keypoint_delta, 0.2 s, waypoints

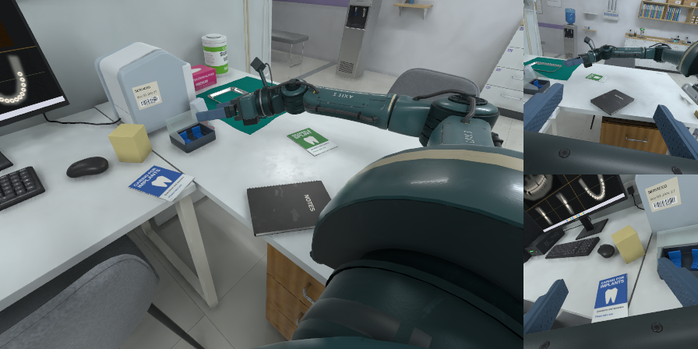R -122 276 573, -96 25 16, 22 25 94, 110. L -273 161 79, 64 7 77, 76 11 -64, 110. Camera 1258, 0 64 77, 100 0 0

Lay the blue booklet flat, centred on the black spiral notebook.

R453502492502521503509512504 L500500500500500500500500500
